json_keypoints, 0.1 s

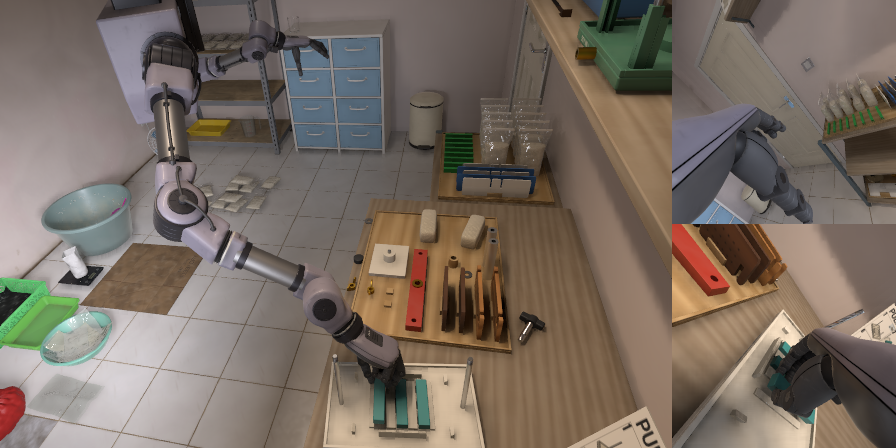R 302 -769 61, -10 -21 -97, 93 -37 -2, 17, tips 15 31 124, 22 63 125, 5 63 125, -12 43 56, -28 40 51. L 499 380 347, 43 0 -90, -90 0 -43, 96, tips 15 12 123, 26 -105 124, 5 -106 125, -16 -106 122, -40 -102 103. Base. Camera 123 -1271 872, 19 77 -61, 95 -30 -8
{"right": {"points": [314.2, -744.0, 177.7, 284.8, -762.4, 61.4, 318.8, -776.0, 60.7], "thumb": [14.7, 31.2, 123.8], "index": [21.9, 62.9, 125.1], "middle": [5.0, 62.6, 125.1], "ring": [-11.8, 43.0, 55.7], "little": [-27.7, 39.9, 50.8]}, "left": {"points": [447.8, 380.1, 456.0, 446.4, 380.6, 322.7, 551.4, 380.3, 372.1], "thumb": [15.0, 12.0, 123.1], "index": [25.9, -105.4, 124.4], "middle": [5.0, -106.2, 125.3], "ring": [-16.1, -106.3, 121.7], "little": [-39.7, -102.0, 103.2]}, "base": [0.0, 0.0, 0.000]}

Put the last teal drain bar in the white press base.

{"right": {"points": [315.3, -743.1, 175.7, 292.7, -764.3, 59.3, 313.1, -772.4, 58.9], "thumb": [15.7, 44.2, 119.8], "index": [21.9, 55.9, 123.1], "middle": [5.0, 55.6, 122.1], "ring": [-11.6, 42.6, 55.9], "little": [-27.4, 39.5, 51.1]}, "left": {"points": [447.8, 379.9, 455.8, 446.4, 380.2, 322.5, 551.4, 379.9, 371.9]}, "base": [-0.1, -0.1, 0.000]}
